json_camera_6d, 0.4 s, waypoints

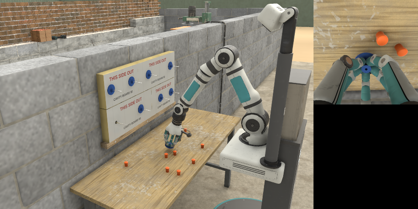R 84 241 1716, -23 87 44, -97 -17 -16, 15, tips 0 -15 147, 15 -5 146, 9 13 147, -9 13 147, -14 -4 146. Base. Camera 882, -2 -94 -35
{"arm": {"position": [0.084, 0.241, 1.716], "rotation": [0.061, 0.468, -0.882, -0.972, -0.172, -0.159], "gripper": 0.015, "thumb": [0.000, -0.015, 0.147], "index": [0.015, -0.005, 0.146], "middle": [0.009, 0.013, 0.147], "ring": [-0.009, 0.013, 0.147], "little": [-0.014, -0.004, 0.146]}, "base": [0.000, 0.000, 0.000]}

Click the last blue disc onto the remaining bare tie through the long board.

{"arm": {"position": [0.001, 0.209, 1.659], "rotation": [-0.011, 0.648, -0.761, -0.819, -0.443, -0.365], "gripper": 0.000, "thumb": [0.000, -0.007, 0.143], "index": [0.006, -0.002, 0.142], "middle": [0.003, 0.004, 0.141], "ring": [-0.003, 0.003, 0.141], "little": [-0.006, -0.002, 0.142]}, "base": [0.000, 0.000, 0.000]}
